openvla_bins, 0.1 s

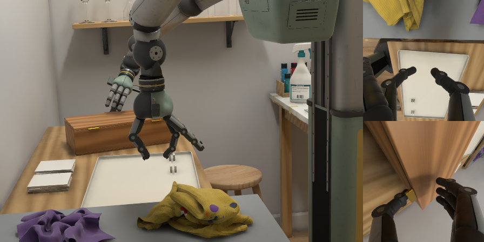R -252 -40 2111, -27 81 -53, 25 -47 -85, 54, tips 0 -37 145, 23 35 147, 0 35 146, -23 35 147. L -59 73 1351, 6 98 21, -100 6 -3, 30, tips 0 25 145, 23 -103 129, 0 -23 147, -23 -102 130. Base. Camera 511, -5 -98 -22

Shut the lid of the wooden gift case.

128 128 128 128 128 128 106 128 128 128 128 128 128 128 128 128 128 128 128 128 128 128 128 128 128 62 128 128 128 128 128 128 128 128 128 128 128 128 128 128 128
